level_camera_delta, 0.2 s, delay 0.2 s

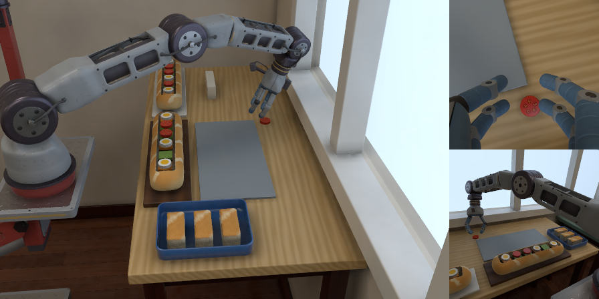R 111 721 1396, -40 91 7, 16 0 99, 39, tips 18 -28 146, 18 28 146, -18 27 146, -18 -28 146. Base. Camera 779, 0 54 84, 100 0 0

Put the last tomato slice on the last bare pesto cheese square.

R509509507500501500499t500501500i500500500m500500500r500500500
